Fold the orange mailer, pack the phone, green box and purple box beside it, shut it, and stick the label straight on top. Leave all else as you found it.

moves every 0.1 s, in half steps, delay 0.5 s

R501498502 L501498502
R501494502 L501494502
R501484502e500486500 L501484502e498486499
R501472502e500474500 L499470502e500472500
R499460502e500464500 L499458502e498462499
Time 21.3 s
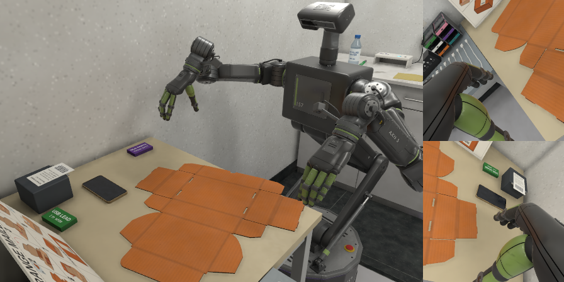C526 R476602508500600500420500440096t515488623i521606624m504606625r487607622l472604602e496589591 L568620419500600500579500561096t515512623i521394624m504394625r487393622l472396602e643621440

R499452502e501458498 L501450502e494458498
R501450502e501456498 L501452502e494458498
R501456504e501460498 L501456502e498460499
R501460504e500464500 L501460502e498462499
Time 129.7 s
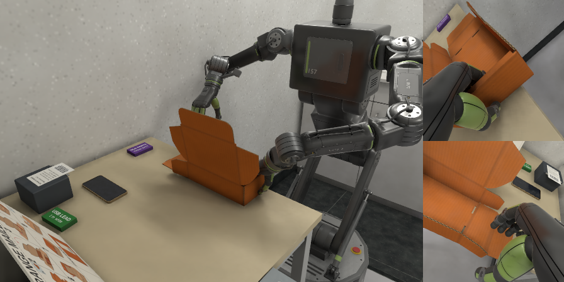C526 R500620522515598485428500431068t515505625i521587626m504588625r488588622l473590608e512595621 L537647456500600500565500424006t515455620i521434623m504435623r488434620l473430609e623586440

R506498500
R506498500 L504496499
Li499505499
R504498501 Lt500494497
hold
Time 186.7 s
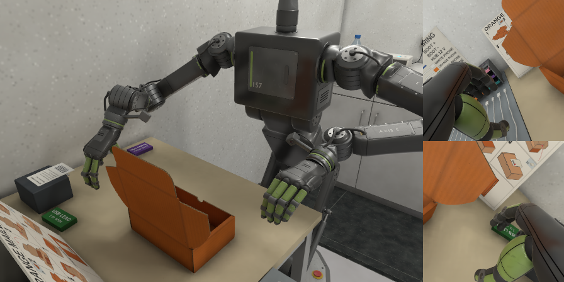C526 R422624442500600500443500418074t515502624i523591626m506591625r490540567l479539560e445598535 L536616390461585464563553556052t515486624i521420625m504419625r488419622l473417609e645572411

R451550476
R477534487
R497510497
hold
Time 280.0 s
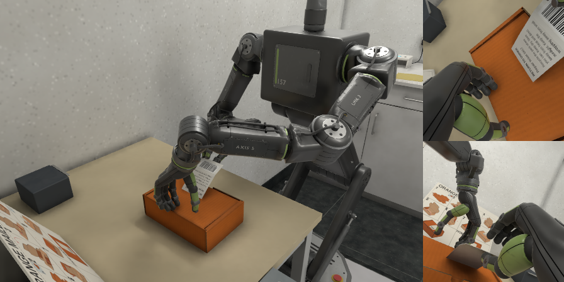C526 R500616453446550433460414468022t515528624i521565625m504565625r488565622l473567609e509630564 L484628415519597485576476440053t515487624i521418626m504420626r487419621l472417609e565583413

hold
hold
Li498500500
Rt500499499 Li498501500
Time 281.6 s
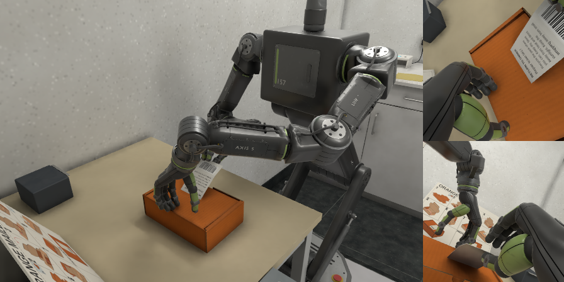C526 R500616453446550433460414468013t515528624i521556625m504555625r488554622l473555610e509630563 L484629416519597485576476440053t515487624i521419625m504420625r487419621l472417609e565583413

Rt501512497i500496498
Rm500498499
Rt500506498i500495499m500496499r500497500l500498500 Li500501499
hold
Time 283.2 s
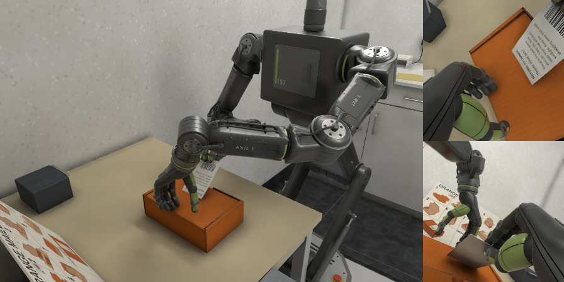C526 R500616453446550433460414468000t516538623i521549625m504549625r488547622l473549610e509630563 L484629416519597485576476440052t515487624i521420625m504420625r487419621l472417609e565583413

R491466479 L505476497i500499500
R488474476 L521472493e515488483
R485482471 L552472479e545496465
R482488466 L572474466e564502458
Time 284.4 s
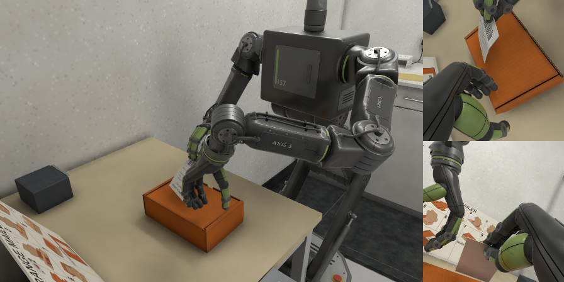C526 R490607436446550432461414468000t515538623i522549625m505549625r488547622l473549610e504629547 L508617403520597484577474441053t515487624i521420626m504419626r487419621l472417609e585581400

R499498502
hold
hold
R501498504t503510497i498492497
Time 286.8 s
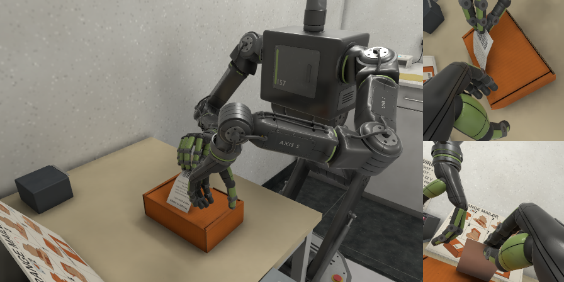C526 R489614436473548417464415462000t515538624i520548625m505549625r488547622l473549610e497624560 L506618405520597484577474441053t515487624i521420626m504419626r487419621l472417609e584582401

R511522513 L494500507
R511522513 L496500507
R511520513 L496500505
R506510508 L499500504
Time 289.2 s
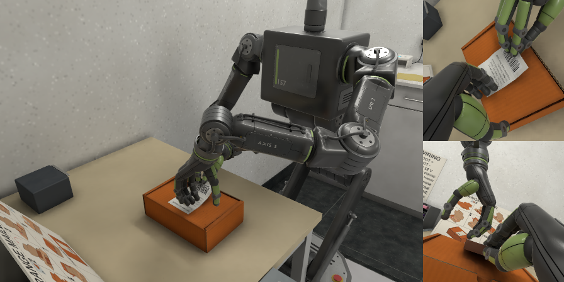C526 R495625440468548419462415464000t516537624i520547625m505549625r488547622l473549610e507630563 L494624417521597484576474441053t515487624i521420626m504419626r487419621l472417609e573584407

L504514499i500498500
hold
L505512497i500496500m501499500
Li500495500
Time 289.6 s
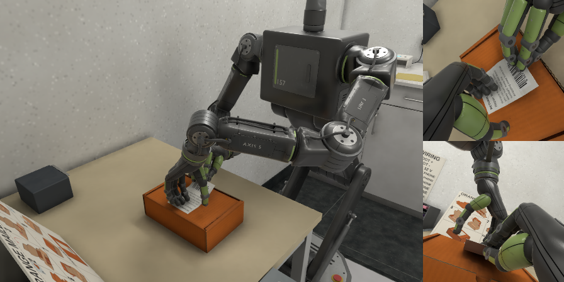C526 R495625440468548419462415465000t515537624i520547625m505549625r488547622l473549610e507630564 L490628421520597484577474441052t515487624i521421625m504419626r487419621l472417609e570586410

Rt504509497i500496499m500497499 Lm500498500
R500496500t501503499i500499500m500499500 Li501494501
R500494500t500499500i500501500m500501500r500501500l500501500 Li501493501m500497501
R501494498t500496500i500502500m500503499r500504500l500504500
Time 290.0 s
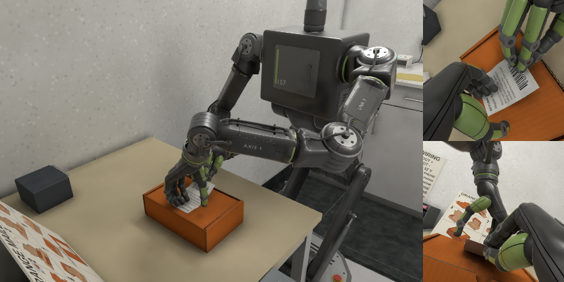C526 R495625440468548419462415465000t516537624i520547625m505549625r488547622l473549610e507630563 L490629421519597485577476441050t515487624i521423625m504421625r487419621l472417609e570586410

R499494498t500495500i500505501m500506500r500506500l499505500 Li501492501
R499494498t500488500i500515500m500512500r500513500l500516500 Lm500497501
R498494499t500488500i500516500m500513500r500515500l500515500 Li500492501
R500496500t500489500i500514500m500509500l501511500 Li500491500
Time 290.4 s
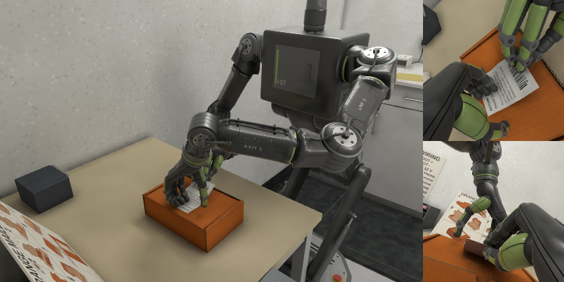C526 R494625440468548419462415465000t516536624i521548625m504549625r488547622l473550610e507629563 L490629421519597485577476441051t515487624i521423625m504421625r487419621l472417609e570586410

Li500491500m499497501
Rt501497500i500503501
Rt501499500 Li500491501m499497502
Rt501501500 Li501491501
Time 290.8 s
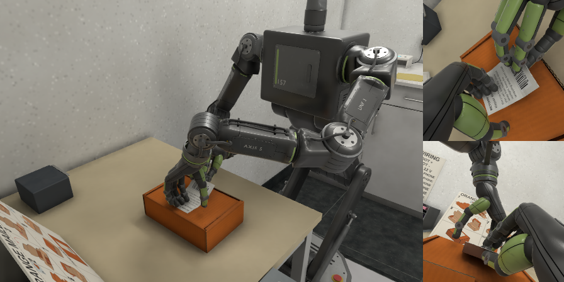C526 R494624440468548419462415465022t515524624i520560625m504562625r488562622l473565610e506629563 L490629421519597485577476441051t515487624i521422625m504420625r487419621l472417609e570586410

Rt501502500
Rt501503500 Li501490500
Rt501503500 Li501491500
hold
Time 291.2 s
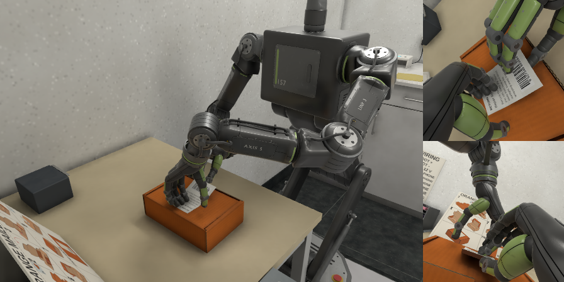C526 R494624440468548419462415465030t515520624i521565626m504564625r488565622l473567610e506629563 L490629421519597485577476441052t515487624i521421625m504420625r487419621l472417609e570586410

Rt501502500
Rt501502501
hold
R503498503
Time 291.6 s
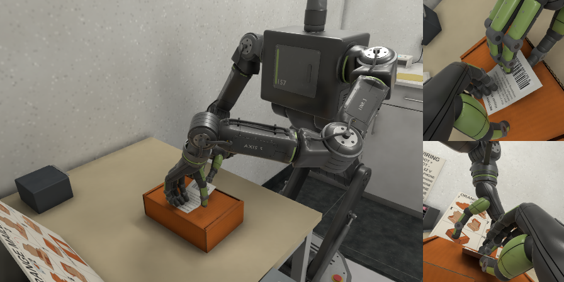C526 R494624440468548419462415465027t515523624i521565626m504564625r488565622l473567610e506629563 L490629421519597485577476441052t515487624i521419625m504420626r487419621l472417609e570586410

R506498508 Li500493500
R507498510 Li500494500m500496500
R500498500 L500498500500500500500
Rt501501499
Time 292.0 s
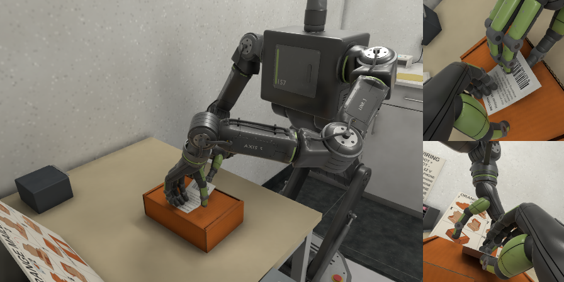C526 R494624440468548419462415465025t515525625i521565626m504564625r488565622l473567610e506629563 L490629421519597485577476441053t515487624i521418626m504420626r487419621l472417609e570586410

Li500497500m500499500
L504500501i499500500m500502500
Rt500499500
Li499502500
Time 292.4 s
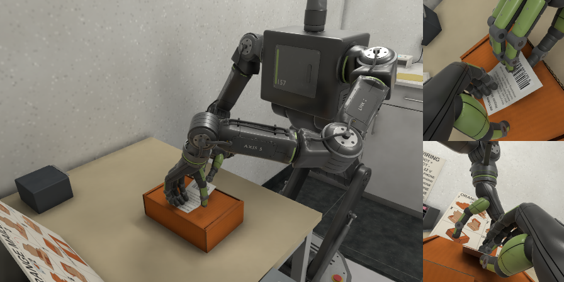C526 R494624440468548419462415465025t515525625i521565626m504564625r488565622l473567610e507629563 L489628421518597486577477440056t515487624i521414626m504417626r487419621l472417609e570586410

Rt499499500 Li500503500
L504502499
L504506499i500504500
L504508499i500504500
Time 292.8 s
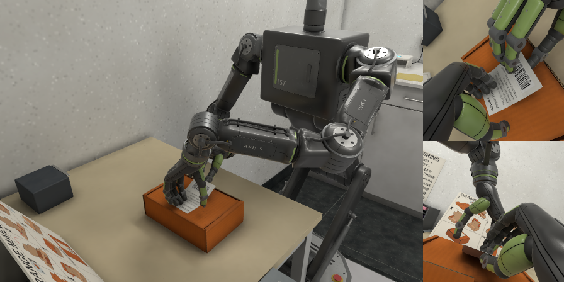C526 R494624440468548419462415465024t516525624i521565626m504564625r488565622l473567610e507629563 L489628421518597485577477440056t515487624i521415625m504418626r487419621l472417609e570586410

L505510497
Rt498500500 L507512498i500504501m500501500
Li500505501
L507514496
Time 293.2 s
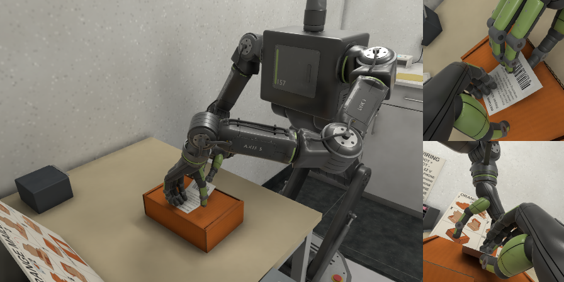C526 R494624440468548419462415465025t516524624i521565626m504564625r488565622l473567610e507629563 L489629421518597485577477441055t515487624i521416625m504419626r487419621l472417609e570586410

hold
Li500504500
hold
Li500504499
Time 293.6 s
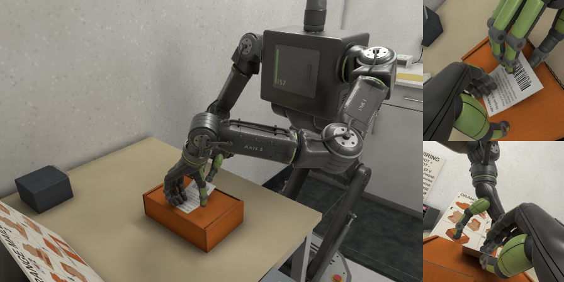C526 R494624440468548419462415465026t515524624i521565626m504564625r488565622l473567610e507629563 L489629421517598486577478440053t515487624i521418626m504420626r487419621l472417609e571587410

Rt499501500
Rt501504500
hold
R501498498502502499500 L510514494
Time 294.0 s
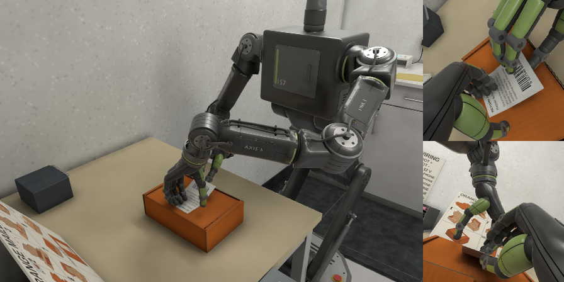C526 R494624440468548419462415465025t514524624i521565626m504564625r488565622l473567610e507629563 L489629421517598486577478440053t515487624i521419626m504420626r487419621l472417609e571587410

R499500496513502491500t500502500 Li501501501m500499501
R499502496521500483500t500501500
R499504496524498480500 Li501500501
R501504496522498481500
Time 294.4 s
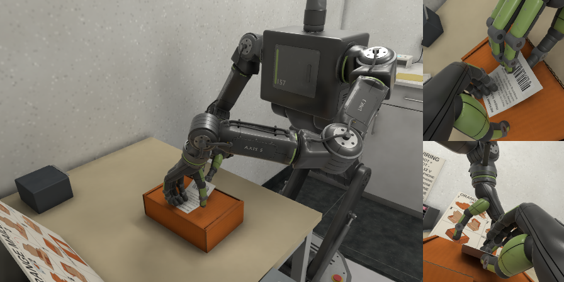C526 R494624440468548419462415465023t515527624i521565626m504564625r488565622l473567610e506629563 L489629421517598486577478440051t515487624i521422625m504420625r487419621l472417609e571587410

R502500499513500491500
Li500499500
hold
R502498499
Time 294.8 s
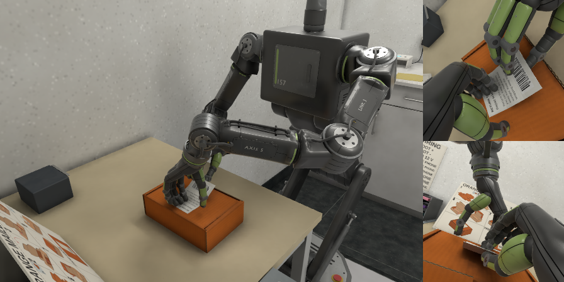C526 R493625440475564427451426453021t515529624i521565626m504564625r488565622l473567610e502627561 L489629421517598486577478440051t515487624i521422625m504420625r487419621l472417609e571587410

Li500499500
Li500498500
R502500499
R505500497
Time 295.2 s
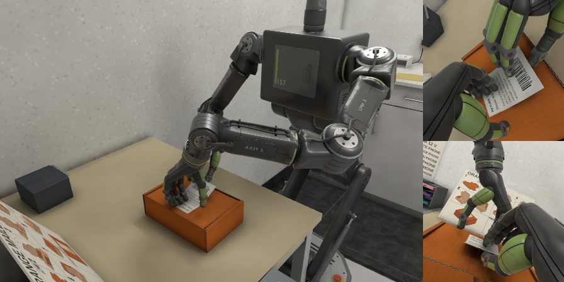C526 R494625440476567430450429450021t515529624i521565626m504564625r488565622l473567610e499626559 L489629421517598486577478440052t515487624i521421625m504420625r487419621l472417609e571587410

Li500498501
hold
R500498500 Li500497501
R500498500501500498500 Lm500499501
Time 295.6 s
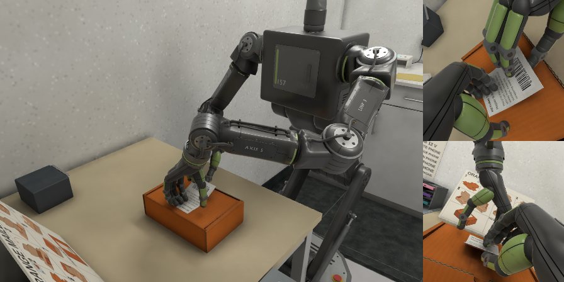C526 R494625440476567429450429450021t515529624i521565626m504564625r488565622l473567610e499626559 L489629421517598486577478440052t515487624i521421625m504420625r487419621l472417609e571587410

R499500498508500494500
R499502496518500486500
R502502501516500488500 Li500497500
R507500506 Lm500500501
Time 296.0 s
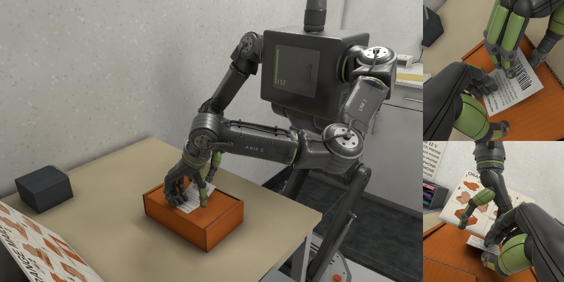C526 R494626439476567430450429450021t515529624i521565626m504564625r488565622l473567610e500626559 L489629421517598486577478440052t515487624i521421625m504419625r487419621l472417609e571587410

R510500509502500499500 Li500496500
R510498509
R508498508
R508498508
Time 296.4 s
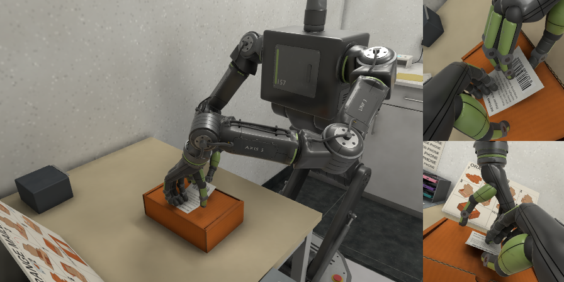C526 R494626440481575436444438444021t515529624i521565626m504564625r488565622l473567610e496624556 L489629421517598486577478440052t515487624i521421625m504419625r487419621l472417609e571587410

hold
hold
R502500501 Li499495500
hold
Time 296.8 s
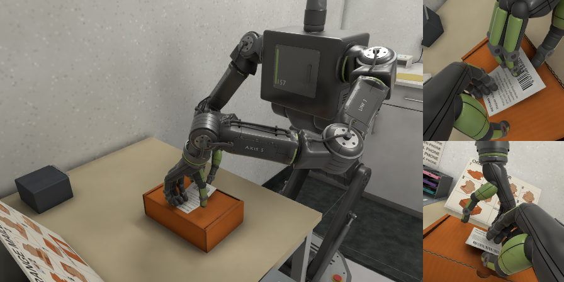C526 R496626442482575437444439444021t515529624i521565626m504564625r488565622l473567610e496624557 L489629421517598486577478440052t515487624i521421625m504419625r487419621l472417609e571587410

Li499495501m499500502
R513496522 Li500495501
R526492555
R526504570
R519522567 Lm500501501
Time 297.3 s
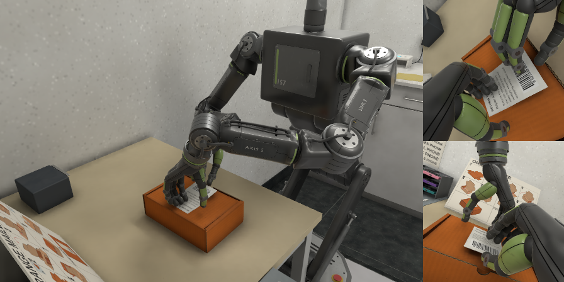C526 R496627442482575437444439444021t515529624i521565626m504564625r488565622l473567610e497624558 L489629421517598486577478440052t515487624i521420625m504419625r487419621l472417609e571587410

R503538549e517496565
R489548524 Li500494500
R482544503
R484528491 Li501494500
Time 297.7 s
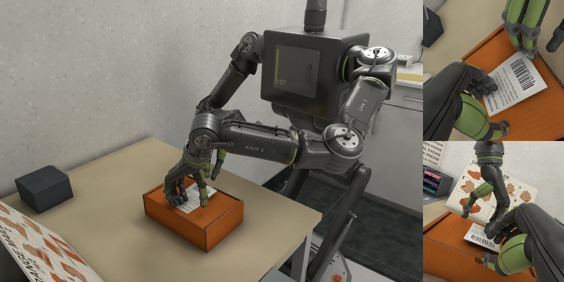C526 R500626452482575437444439444021t515529624i521565626m504564625r488565622l473567610e498624567 L489629421516598486577478440052t515487624i521420626m504419626r487419621l472417609e571587410

R489512489500500500500
hold
R501500498
Li500494500m500499500
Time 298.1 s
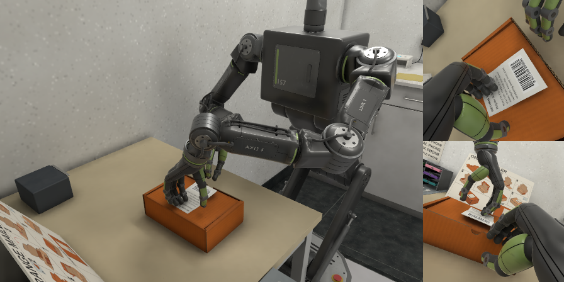C526 R499636459482575436444439444021t515529624i521565626m504564625r488565622l473567610e501623577 L489629421517598486577478440052t515487624i521420626m504420626r487419621l472417609e571587410

L507514498
Rm499501500 L513512506
L520510516
Rm499501501 L527508524
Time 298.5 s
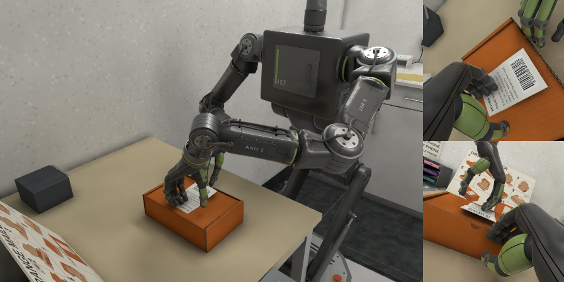C526 R497638457482575436444439444021t515529624i521565626m504564625r488565622l473567610e501623576 L489629421517598486577478440052t515487624i521420625m504420626r487419621l472417609e571587410

L530508527i502496500
L528506526
L526506526i503498500
L527504524
Rm500501500 L527504524i502500501
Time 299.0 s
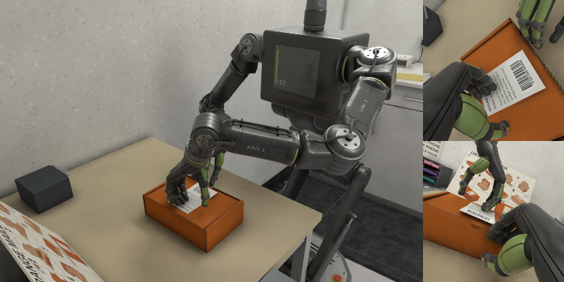C526 R498638457482575436444439444021t515529624i521565626m504564625r488565622l473567610e501623576 L491629423517597486577478441053t515487624i519418625m504419626r487419621l472417609e573588409

L527504524
L527504524i500501501
L518504517
hold
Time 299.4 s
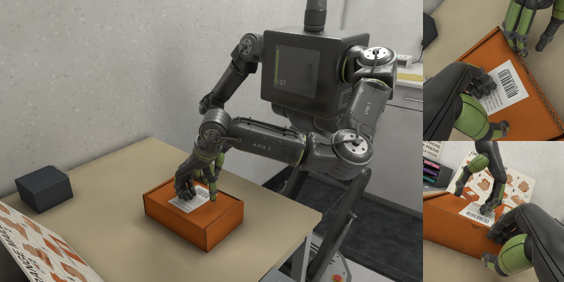C526 R498638457482575436444439444021t515529624i521565626m504565625r488565622l473567610e501623576 L497629428518597485577477441054t515487624i522416625m504419626r487419621l472417609e577590408

L506504502i500500499
Rm500501501
hold
L504504501
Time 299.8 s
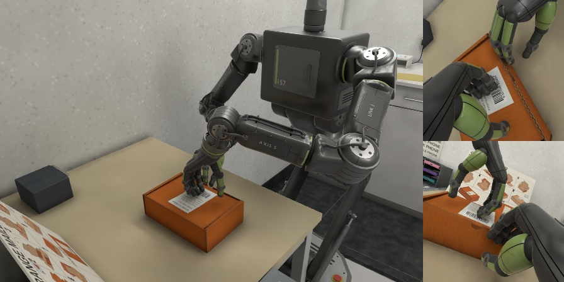C526 R498638457482575436444439444021t515529624i521565626m504565625r488565622l473567610e501623576 L501629433518597485577477441053t515487624i522418626m504419626r487419621l472417609e580592407

L504506501i500500501
L504508501
Rm500501500 L504510499i500500501
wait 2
R505486518t500492500i500508500m500510500r500508500l499508499 L504500499t500508500i500490500m500490500r500492500l500493500
R506472537498500501500t500480500i500520499m500524499r500518500l499520500 L504488499t500520500i500475499m501476499r500481500l500486497
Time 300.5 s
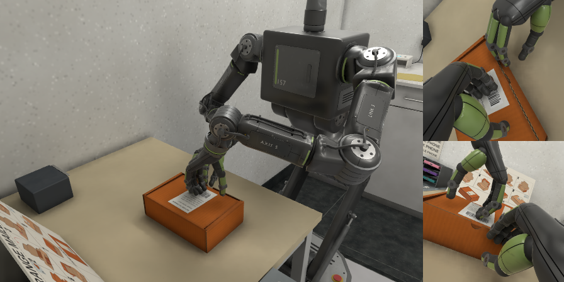C526 R498638457482575436444439444021t515529624i521565626m504565626r488565622l473567610e501623576 L501629433518597485577477441052t515487624i521420625m504420625r487419621l472417609e580592407

R499460548495500505500t500470500i500530499m500526500r500527500l499528497 L504478501t500524499i500467495m501473499r500479500l500483494
R489450553492500506500t501470499i500530499m500529500r500528501l499525494 L506468500i500475494m500476498l500487494
R479442554492498506500t500479499m500521500r500521500l501515494 L523454484i500494499m500492500r500493500l500493496
R470438554492498508500t500487498r500512499l501508496 L541444466i500504502m499501500r500495500l499495497
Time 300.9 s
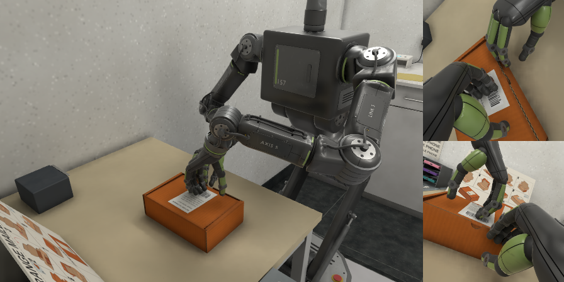C526 R498637459482575436444439444024t515527624i521567626m504567626r488567622l473569610e500622577 L501629433518597486577477441054t515488624i521419626m504419625r487417621l472415609e580592407

R468438555492500508500i500504499r500507499l500506497 L552442454i500507503m500504501
R470442550492500508500 L557448453501500498500l500499500
R481464530495500505500 L559454452l500499500
L562458451499500498500m500501500
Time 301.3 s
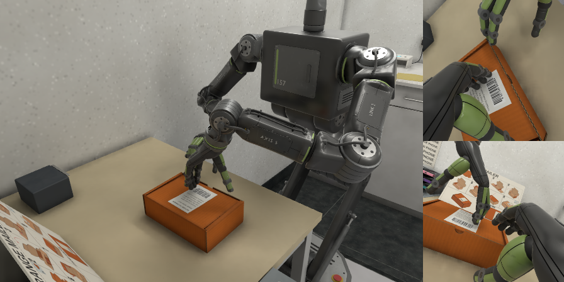C526 R495626470479571433447434447093t515493624i521602625m504602626r488599623l472598606e497614589 L503623432519597485577476441096t515512623i521387621m504389624r487396622l472398603e581589405

R502498501 L562462449
L563464447
L564462449501498498500
L559464454
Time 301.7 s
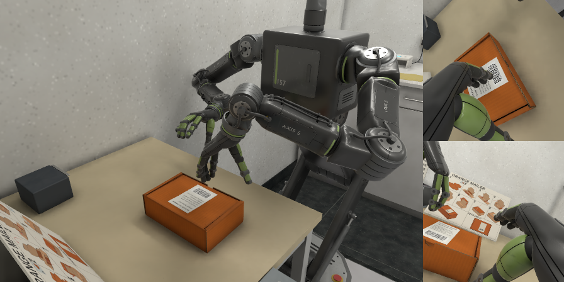C526 R489615480476566429451428450096t515488623i521606624m504606625r488606622l472604602e493600601 L515611421519597485577476441096t515512623i521394624m504393625r487393622l472395602e591584399

L535478472501500498500
L513494491
hold
hold
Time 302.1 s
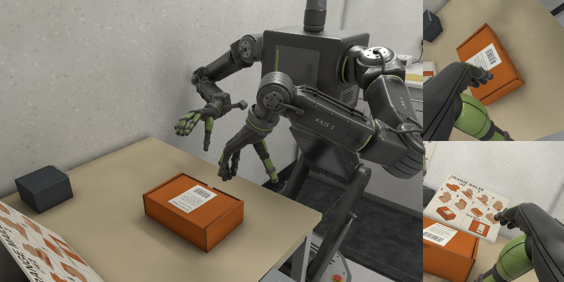C526 R489615480476566429451428451096t515488623i521606624m504606625r488606622l472604602e493600601 L530602408520597484577475441096t515512623i521394624m504394625r487393622l472396602e603580395

hold
hold
hold
R501496502 L502498501
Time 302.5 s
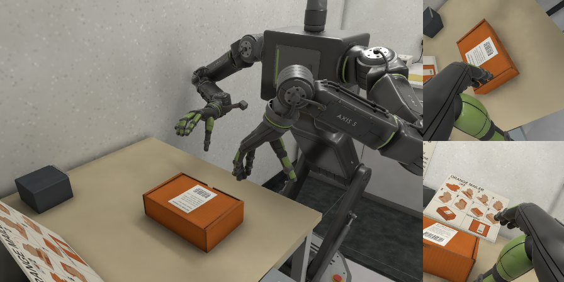C526 R489615480476566429451428451096t515488623i521606624m504606625r488606622l472604602e493600601 L533601406521597485577474441096t515512623i521394624m504394625r487393622l472396602e606579394

hold
R501498502
hold
hold
hold
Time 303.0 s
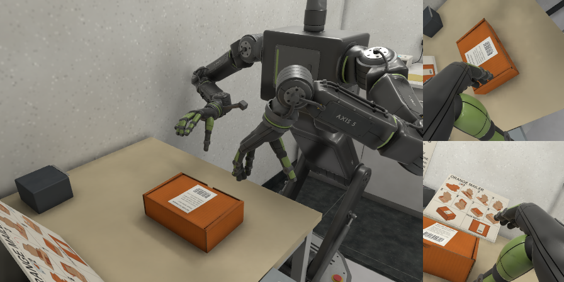C526 R489615480476566429451428451096t515488623i521606624m504606625r488606622l472604602e493600601 L533601406521597485577474441096t515512623i521394624m504394625r487393622l472396602e606579394

hold
hold
hold
hold
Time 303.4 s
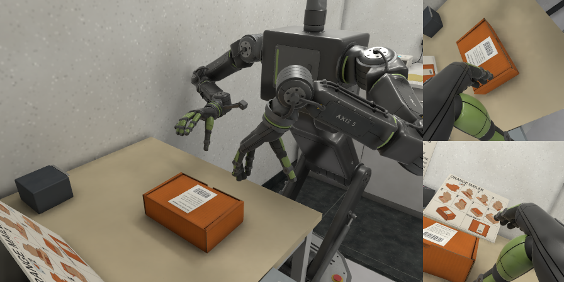C526 R489615480476566429451428451096t515488623i521606624m504606625r488606622l472604602e493600601 L533601406521597485577474441096t515512623i521394624m504394625r487393622l472396602e606579394

hold
hold
hold
hold
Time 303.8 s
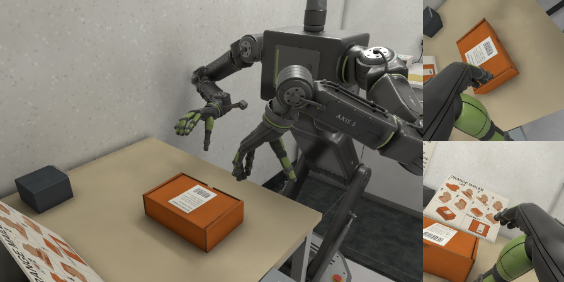C526 R489615480476566429451428451096t515488623i521606624m504606625r488606622l472604602e493600601 L533601406521597485577474441096t515512623i521394624m504394625r487393622l472396602e606579394

hold
hold
hold
hold
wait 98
done
